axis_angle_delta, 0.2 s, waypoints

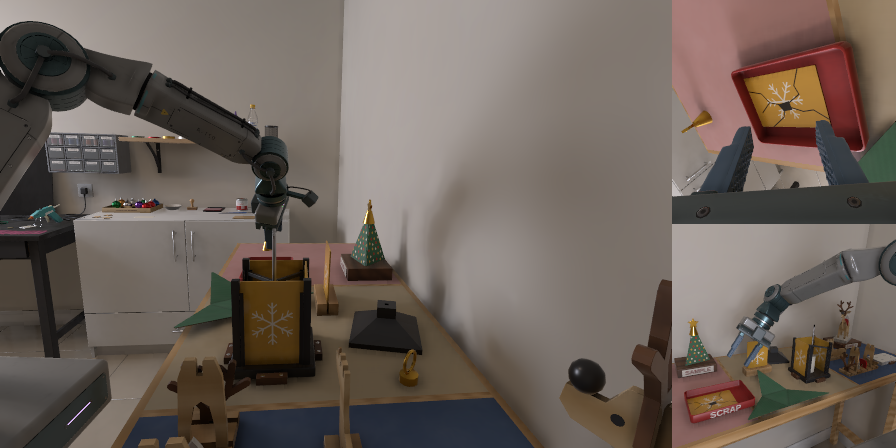R 433 461 127, -6 56 -83, -13 -83 -55, 50. Camera 579 -365 327, 0 98 -20, 100 0 3

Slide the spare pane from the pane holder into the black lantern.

position: 2.6 -1.7 2.2; rotation: -0.44 0.42 -0.79 18.3
